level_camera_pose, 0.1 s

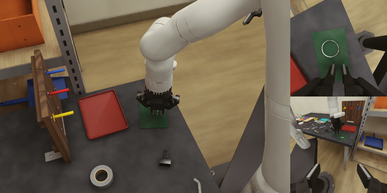R 298 569 806, -57 56 -60, -69 6 72, 85. L 33 715 524, 1 99 10, 99 0 -12, 16. Camera 1607, -1 78 63, 100 1 0
R574642452443556440431506572085 L508679381501599510599500488016

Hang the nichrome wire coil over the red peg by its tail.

L508681381501600509599500487016
